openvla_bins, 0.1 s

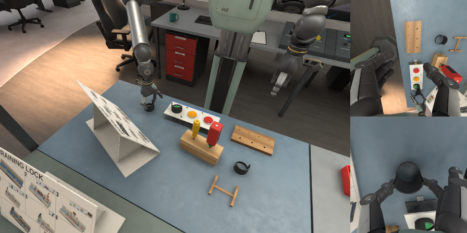R -145 -73 1045, -1 69 73, 51 -62 60, 52, tips 0 -36 144, 23 89 140, 0 34 146, -23 88 141. L 407 -118 724, -3 69 73, -57 59 -58, 65, tips 0 42 145, 23 -40 147, 0 -40 147, -23 -41 147. Base. Camera 759, 2 -68 -73

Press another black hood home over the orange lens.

132 121 119 128 134 135 74 128 128 128 128 128 128 128 128 128 128 126 129 128 128 128 128 128 128 131 128 128 128 128 128 128 128 128 128 128 128 128 128 128 128
